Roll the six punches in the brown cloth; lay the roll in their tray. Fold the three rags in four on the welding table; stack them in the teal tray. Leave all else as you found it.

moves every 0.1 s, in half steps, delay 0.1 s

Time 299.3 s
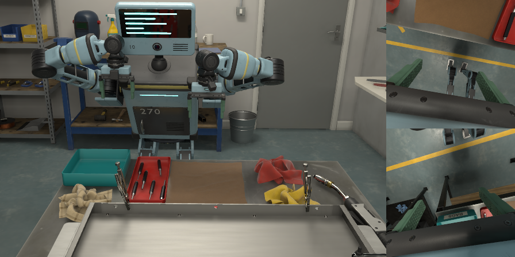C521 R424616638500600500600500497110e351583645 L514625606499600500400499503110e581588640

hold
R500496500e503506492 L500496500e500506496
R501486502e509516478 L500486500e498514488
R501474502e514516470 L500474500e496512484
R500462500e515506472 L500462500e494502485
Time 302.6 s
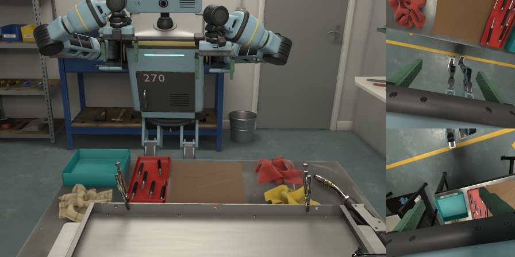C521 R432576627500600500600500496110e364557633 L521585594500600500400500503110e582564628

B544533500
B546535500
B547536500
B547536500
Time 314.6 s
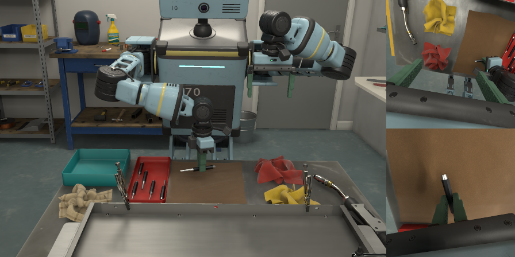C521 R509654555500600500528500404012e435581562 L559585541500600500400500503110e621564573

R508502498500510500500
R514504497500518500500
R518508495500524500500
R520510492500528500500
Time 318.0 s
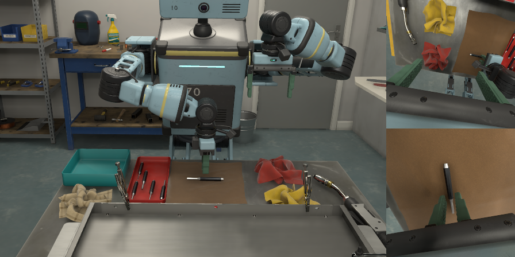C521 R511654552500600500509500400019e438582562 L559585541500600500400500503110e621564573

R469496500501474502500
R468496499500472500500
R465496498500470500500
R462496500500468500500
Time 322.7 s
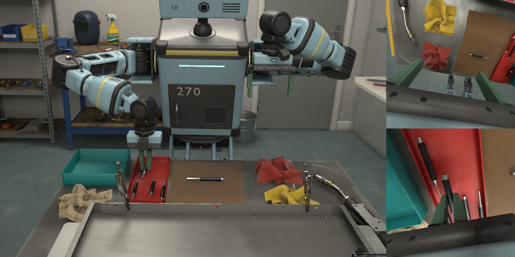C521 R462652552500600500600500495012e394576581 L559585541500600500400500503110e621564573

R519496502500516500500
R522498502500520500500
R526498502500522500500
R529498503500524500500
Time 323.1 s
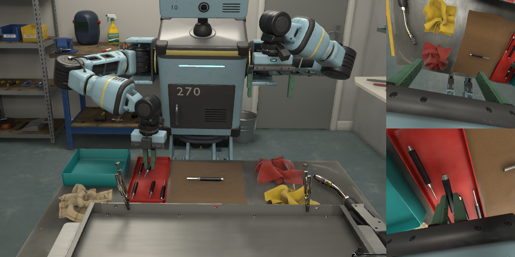C521 R466651552500600500599500483012e397576579 L559585541500600500400500503110e621564573

R531498504500526500500
R533498503500528500500
R538498503500530500500e530496480
R539498505499534498500e533496481
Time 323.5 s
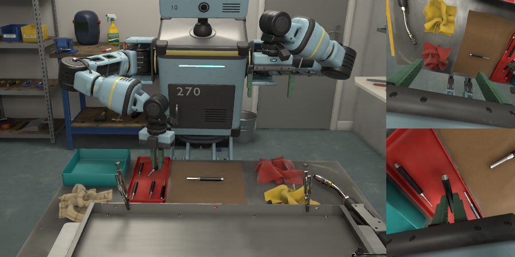C521 R472651553499600500594500465012e402577575 L559585541500600500400500503110e621564573

R540498504499534498500
R543498505500534500500
R544500507502536499500
R543500505500538500500
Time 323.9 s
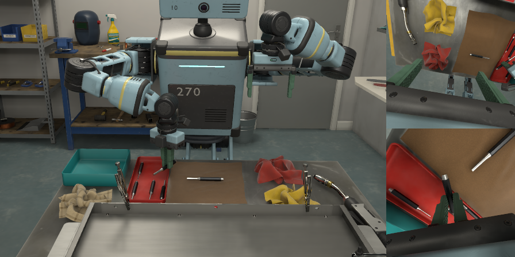C521 R481651554500600500582500442012e409576571 L559585541500600500400500503110e621564573

R543498505500538500500
R545498504499536498500
R545498504499536498500
R545500504500536500500e542498485
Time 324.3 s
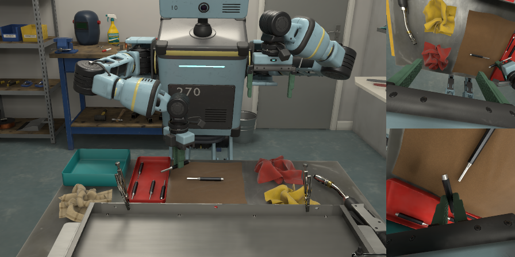C521 R490650555500600500562500422012e417578567 L559585541500600500400500503110e621564573

R545500504500536500500
R542498503500536500500
R540498504499534498500
R539500502499532498500
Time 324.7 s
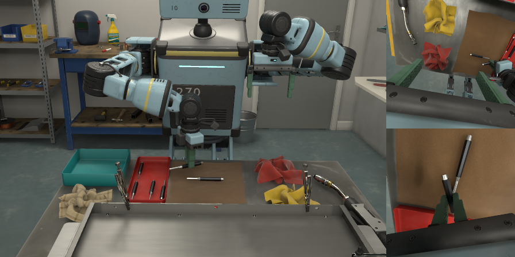C521 R500650555500600500539500408012e426578564 L559585541500600500400500503110e621564573

R538500503500530500500
R535498502500528500500
R532500501500526500500
R530502500500524500500
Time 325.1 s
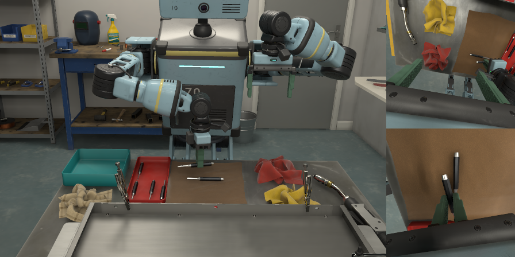C521 R508650556500600500517500401012e434579562 L559585541500600500400500503110e621564573

R530514500500522500500
R527526500500520500500
R518532500500514500500
R509528500
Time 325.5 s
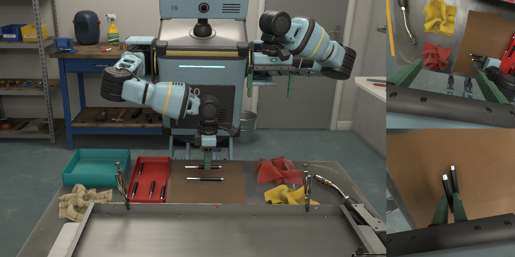C521 R514653556500600501500501400012e440582562 L559585541500600500400500503110e621564573

R502522499499502498500
R500518500
R500512500
R500506500
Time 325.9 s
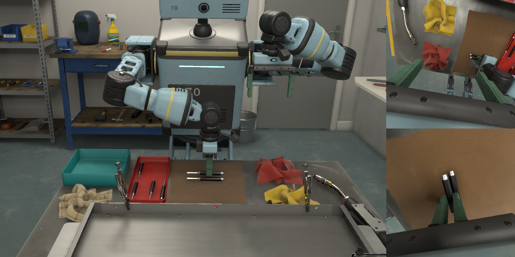C521 R515659555500600500496500400012e441585562 L559585541500600500400500503110e621564573

hold
hold
R500500500
hold
R500500500500500500510
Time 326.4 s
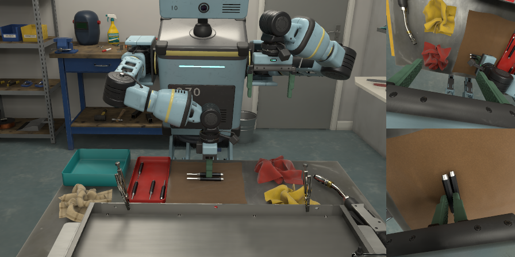C521 R515660555500600500497500400012e442585562 L559585541500600500400500503110e621564573

R501500502500500500507
hold
R500500500
hold
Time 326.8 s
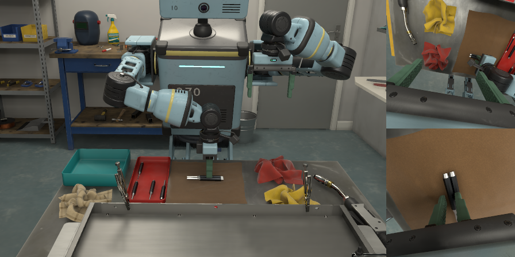C521 R516660556500600500497500400019e442586562 L559585541500600500400500503110e621564573

hold
R500488500
R500476500
R500468500e497474499
R500470500
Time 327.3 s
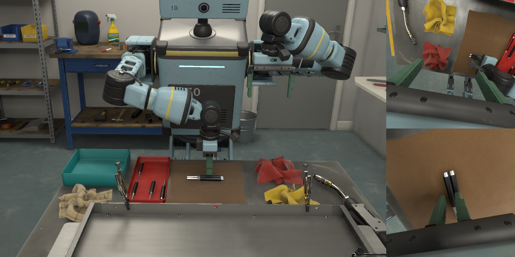C521 R515656556500600500497500400019e441584562 L559585541500600500400500503110e621564573

R500478500
R496490502501498502500
R492496502501494502500
R488498502500490500500
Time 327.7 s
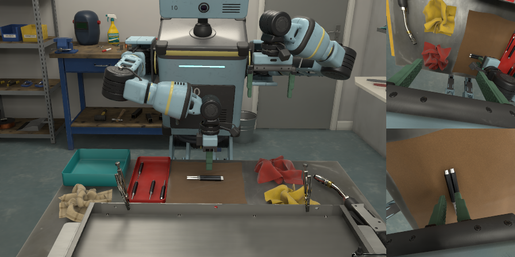C521 R515652556500600500498500400019e441581561 L559585541500600500400500503110e621564573

R482498505500486500500
R476498506500484500500
R472498508500480500500
R470500507500478500500
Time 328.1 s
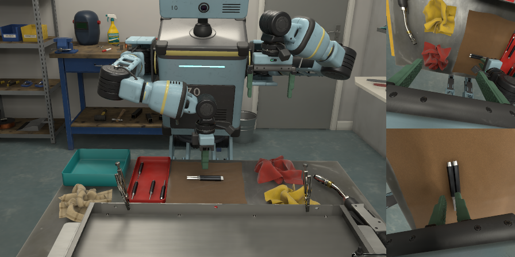C521 R510652557500600500511500401019e436580562 L559585541500600500400500503110e621564573

R466500509500474500500
R462498509500472500500
R460498509500470500500
R458498510500468500500
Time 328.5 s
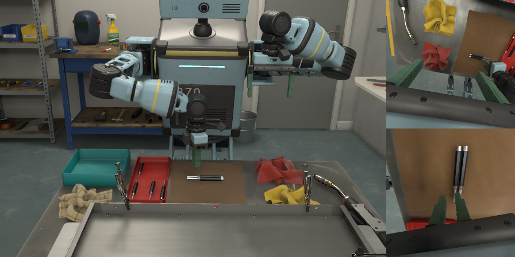C521 R503652559500600500528500404019e430579563 L559585541500600500400500503110e621564573

R456500511501466502500
R455500512501464502500
R452500511500464500500
R450498512500464500500
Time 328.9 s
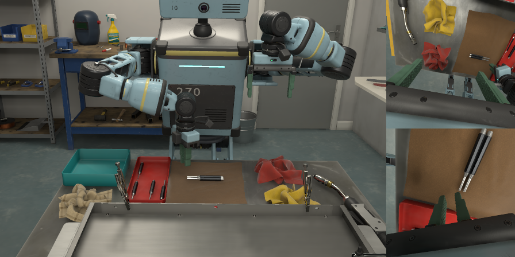C521 R494651561500600500552500415019e421578566 L559585541499600500400499503110e621564573

R450498512500462500500
R449498511501462502500
R449500511501462502500
R449500511500462500500e455488526
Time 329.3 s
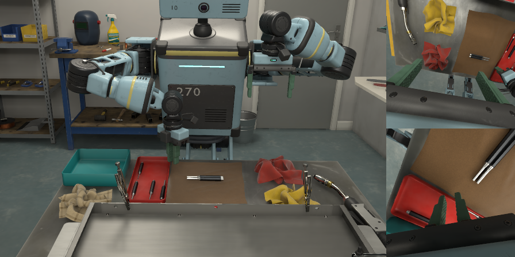C521 R483651564500600500574500433019e410577570 L559585541500600500400500503110e621564573

R452500511500464500500
R452500511500464500500
R453500509501466502500
R454498508501468502500
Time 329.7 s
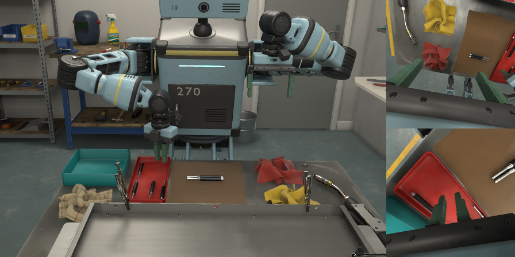C521 R472651567500600500589500455019e401575576 L559585541500600500400500503110e621564573

R458500506500468500500
R460500505500470500500
R463500506500472500500
R466500504501474502500
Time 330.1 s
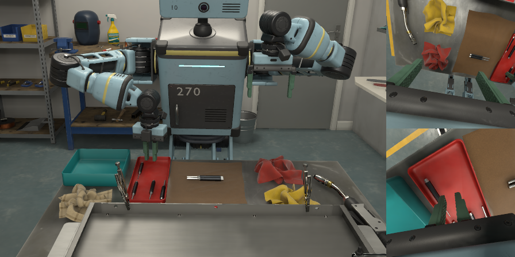C521 R463651568500600500597500477019e392575582 L559585541500600500400500503110e621564573

R470504502501476502500
R471512501500480500500
R478524500500484500500
R485530501500488500500
